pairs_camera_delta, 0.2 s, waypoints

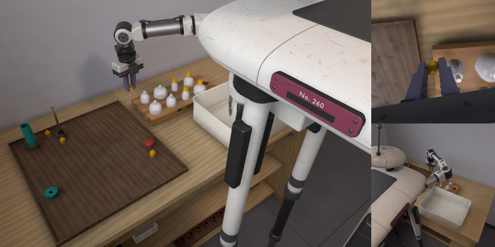R -220 -146 1207, -2 76 64, 70 -45 55, 18. Base. Camera 1528, 1 -77 -64

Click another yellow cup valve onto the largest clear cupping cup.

position x=+47 y=-26 z=+0 rotation rx=-0.2 ry=+0.2 rz=-0.4 grip=-9 | base forward=+0 left=+0 turn_left=+0.0
